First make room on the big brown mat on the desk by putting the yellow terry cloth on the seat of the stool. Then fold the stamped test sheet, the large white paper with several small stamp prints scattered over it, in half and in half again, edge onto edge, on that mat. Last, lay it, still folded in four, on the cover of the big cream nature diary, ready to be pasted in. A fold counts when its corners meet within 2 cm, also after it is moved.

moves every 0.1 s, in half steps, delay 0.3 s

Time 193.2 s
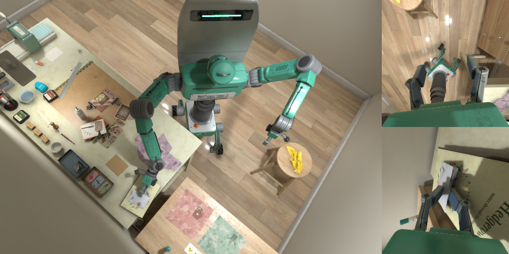C567 R462873296460553425525585546011e465782392 L649839379500600500452500412085e682756452

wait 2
R502494508500498500505
R504492514500498502511
R508490520
R514492526502500500500
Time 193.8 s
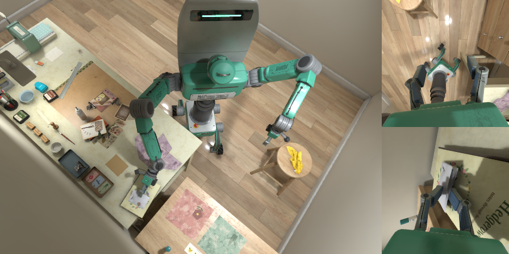C567 R462872296460553425525585546014e465782392 L649839379500600500452500412085e682756452

R517492532
R519492538500500500506e496488510
R523484546502500498500e496482516
R527474554504500498505e504468526
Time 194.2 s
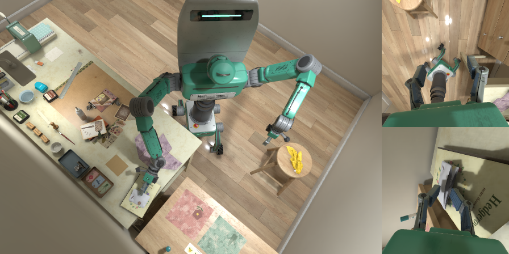C567 R464871300460553425524585547025e465779393 L649839379500600500452500412085e682756452

R531460561508500496500e511454536
R533450563512502494504e511446546
R529452555510502496500
R523464544508500496500
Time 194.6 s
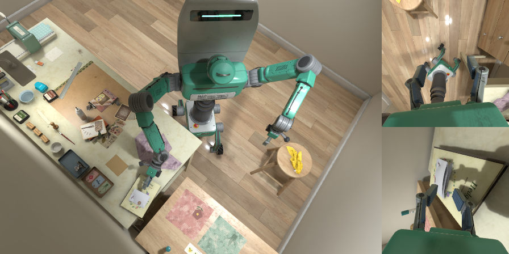C567 R469869309461555426525584549036e464774398 L649839379500600500452500412085e682756452

R512480526
hold
hold
hold
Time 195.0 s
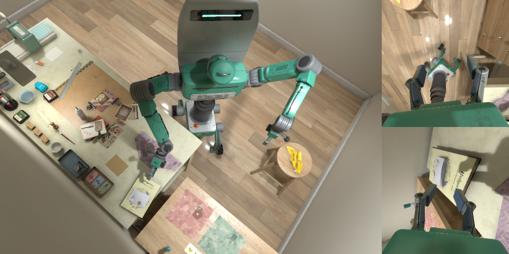C567 R475860321463561430528579554040e466763408 L649839379500600500452500412085e682756452

hold
hold
R500496500
hold
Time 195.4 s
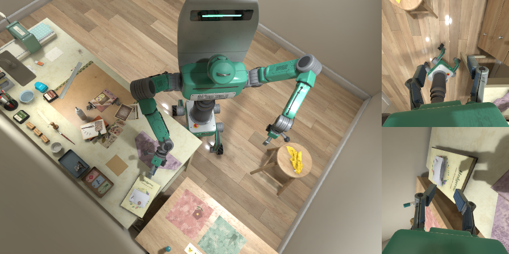C567 R476859322463562430529579555040e466762409 L649839379500600500452500412085e682756452

hold
hold
hold
hold
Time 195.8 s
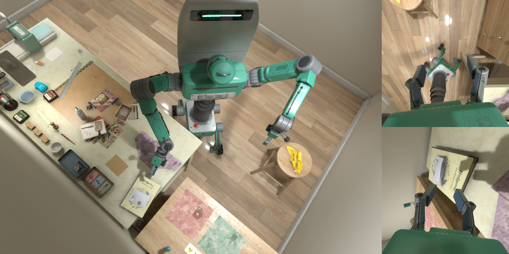C567 R476859322463562430529579555040e466762409 L649839379500600500452500412085e682756452

hold
hold
hold
hold
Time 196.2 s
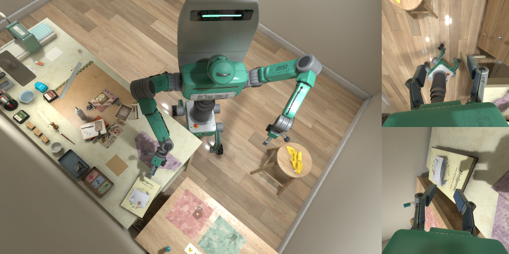C567 R476859322463562430529579555040e466762409 L649839379500600500452500412085e682756452

done
